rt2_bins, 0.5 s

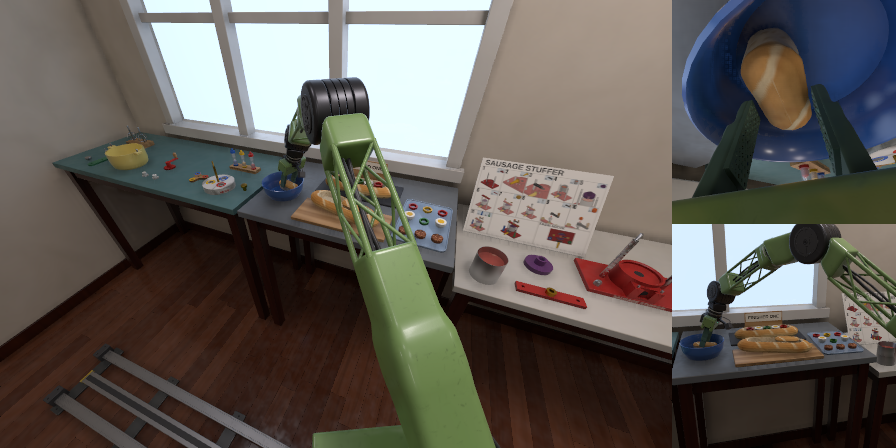R 1071 326 40, 26 27 -93, -72 69 0, 49. Base. Camera 27 188 620, 78 -6 -62, -7 -100 0

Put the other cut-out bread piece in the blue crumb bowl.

0 101 98 172 128 128 128 134 128 128 128
